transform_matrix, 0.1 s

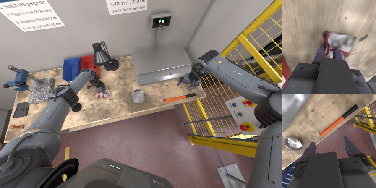R 604 -215 267, 0 0 -100, 0 -100 0, 94. L 475 490 15, -5 -3 -100, -89 -45 5, 33. Base. Camera 214 16 903, 35 10 -93, 27 -96 0
right matrix: 1.000 0.000 0.000 0.604 0.000 -1.000 0.000 -0.215 0.000 0.000 -1.000 0.267; gripper: 0.094
left matrix: 0.446 -0.894 -0.048 0.475 -0.895 -0.445 -0.026 0.490 0.002 0.054 -0.999 0.015; gripper: 0.033
base: 0.000 0.000 0.000

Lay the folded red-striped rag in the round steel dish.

right matrix: 1.000 0.000 -0.001 0.604 0.000 -1.000 0.000 -0.216 -0.001 0.000 -1.000 0.268
left matrix: 0.447 -0.894 -0.043 0.474 -0.895 -0.446 -0.023 0.490 0.001 0.048 -0.999 0.011; gripper: 0.032
